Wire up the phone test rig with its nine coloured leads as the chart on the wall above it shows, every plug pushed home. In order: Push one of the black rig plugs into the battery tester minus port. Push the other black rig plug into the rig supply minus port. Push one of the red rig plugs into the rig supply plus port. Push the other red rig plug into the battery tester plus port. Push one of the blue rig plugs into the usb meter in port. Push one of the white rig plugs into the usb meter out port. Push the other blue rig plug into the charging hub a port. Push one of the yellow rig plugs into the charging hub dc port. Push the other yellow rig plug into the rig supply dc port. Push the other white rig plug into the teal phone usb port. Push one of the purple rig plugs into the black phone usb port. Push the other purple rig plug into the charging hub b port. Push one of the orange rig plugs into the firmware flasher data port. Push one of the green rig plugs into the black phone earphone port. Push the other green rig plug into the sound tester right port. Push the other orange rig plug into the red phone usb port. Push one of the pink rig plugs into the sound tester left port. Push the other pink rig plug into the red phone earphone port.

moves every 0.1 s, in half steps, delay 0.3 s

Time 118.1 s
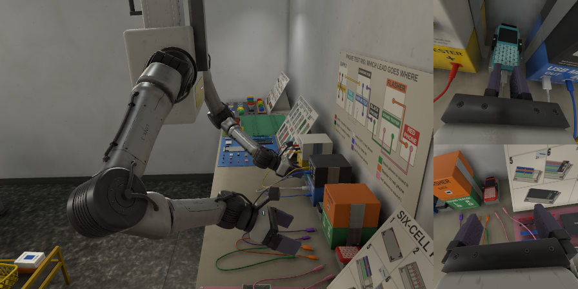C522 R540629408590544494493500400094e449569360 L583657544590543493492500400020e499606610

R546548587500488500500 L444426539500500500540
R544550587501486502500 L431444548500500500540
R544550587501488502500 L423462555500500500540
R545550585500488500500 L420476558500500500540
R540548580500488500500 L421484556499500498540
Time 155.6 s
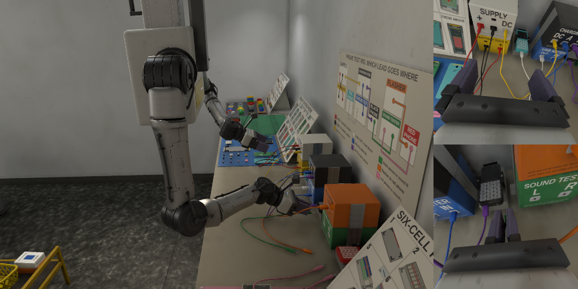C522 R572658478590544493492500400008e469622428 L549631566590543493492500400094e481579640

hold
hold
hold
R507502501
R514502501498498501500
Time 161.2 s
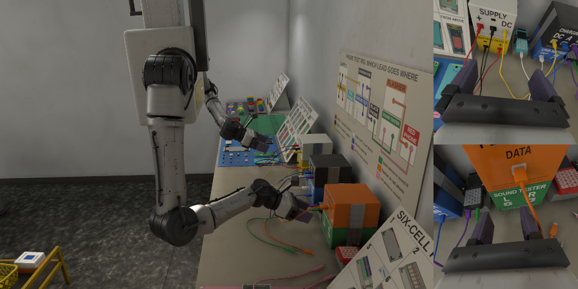C522 R565651463589544492491500400049e462619414 L549631566590543492492500400094e481579640

R458490438500534500500
R460532437500536500500
R465568444500532500500
R470586452500528500500
R476578463498522501500
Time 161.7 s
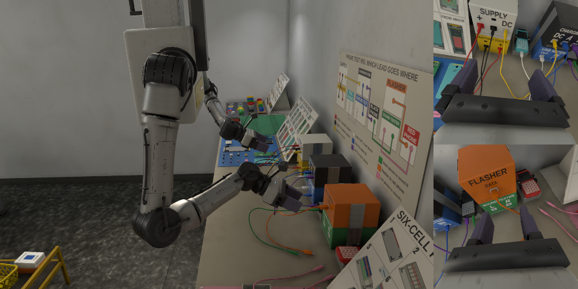C522 R555636451586544473470500405050e452617413 L549631566590543493492500400094e481579640

R481556474498516501500
R491528487500508500500
R497510495
hold
hold
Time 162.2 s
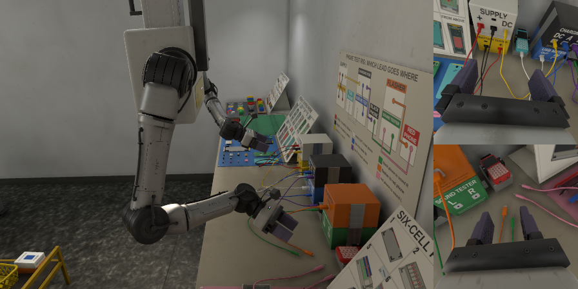C522 R548654439577544454449500414050e444617417 L549630566590543493492500400094e481579640

hold
hold
R505512497500504500468
R510526493500510500500
R511534492500512500500
R510536493500512500500
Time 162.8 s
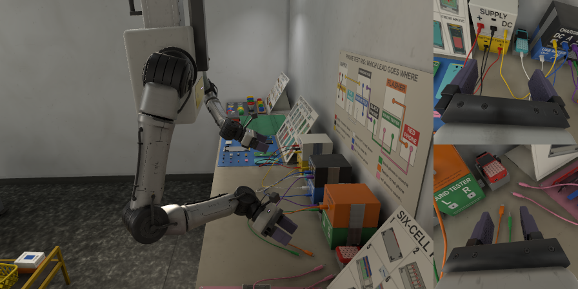C522 R547655439577544453448500414050e444617418 L549631566590543493492500400094e481579640

R506534494500508500500
R504526495
R501522497
R500518500
R500510500
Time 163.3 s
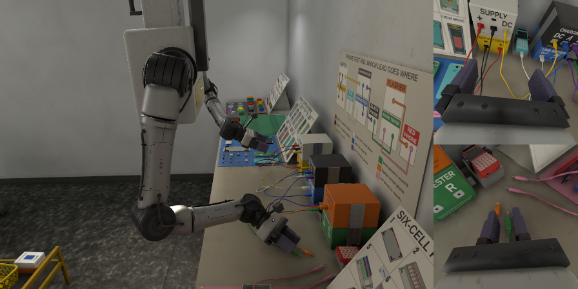C522 R550664437572544447441500419022e448619423 L549630566590543493492500400094e481579640

R500504500
hold
R500500500500500500483
hold
hold
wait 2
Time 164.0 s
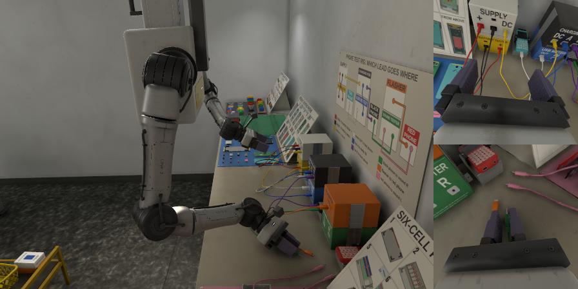C522 R550667437572544447441500419018e449620423 L549631566590543493492500400094e481579640

hold
hold
hold
R498480501500498500500
R503464501500492500500
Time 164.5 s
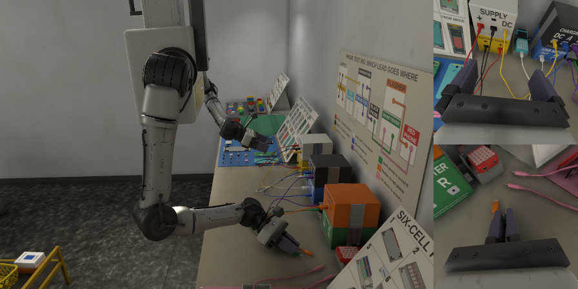C522 R550667437572544447441500419007e449620423 L549631566590543493492500400094e481579640

R518468500500482500500
R534484500500470500500
R543492500500464500500
R543494500500462500500
R543492500500462500500
